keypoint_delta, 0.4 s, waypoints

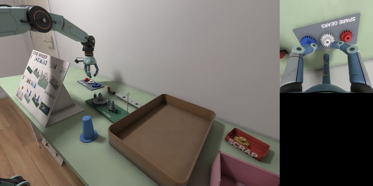R -358 326 951, 0 100 0, -10 0 99, 35, tips 0 -26 147, 23 13 147, -22 13 146. Base. Camera 403, 3 43 90, 100 -8 0

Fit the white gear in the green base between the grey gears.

R495540500502501496501501505t500500501i500500500m500501500 B500500500
